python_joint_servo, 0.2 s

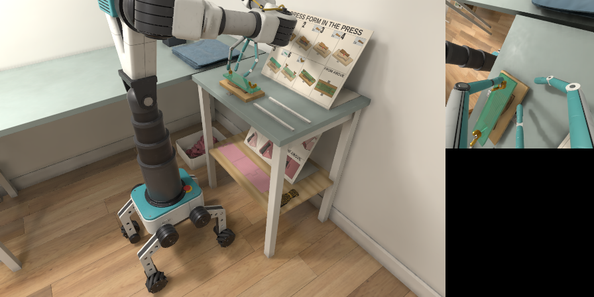R joints 77 12 -80 83 102 -101 79, 480 63 847, -48 5 -88, 87 -8 -48, 78, tips 0 -48 200, 38 22 199, -38 22 199. Torso joints 327. Base. Camera -245 -922 1382, 41 65 -63, 82 -57 -5
arm.servo_j([1.353, 0.213, -1.402, 1.457, 1.783, -1.763, 1.372])
arm.gripper.move(0.078)
arm.move_thumb(0.000, -0.048, 0.200)
arm.move_index(0.038, 0.022, 0.199)
arm.move_middle(-0.038, 0.022, 0.199)
torso.move(0.327)
base.move(0.000, 0.000, 0.000)

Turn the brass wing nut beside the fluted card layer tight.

arm.servo_j([1.357, 0.216, -1.398, 1.423, 1.779, -1.773, 1.339])
arm.gripper.move(0.075)
arm.move_thumb(0.000, -0.043, 0.199)
